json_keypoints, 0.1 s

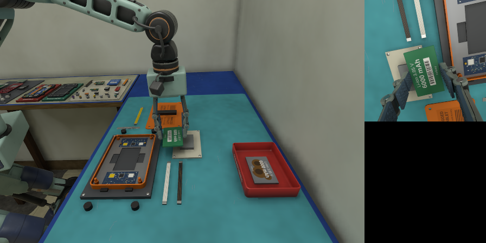R 579 -258 65, 1 0 -100, -94 33 -1, 57. Base. Camera 429 -744 400, 30 80 -52, 93 -38 -4
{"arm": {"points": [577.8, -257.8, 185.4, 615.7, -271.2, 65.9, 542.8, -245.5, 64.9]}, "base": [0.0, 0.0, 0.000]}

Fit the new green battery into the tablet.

{"arm": {"points": [525.5, -260.7, 186.4, 559.7, -274.1, 66.6, 492.0, -248.3, 66.3]}, "base": [0.2, -0.1, 0.000]}
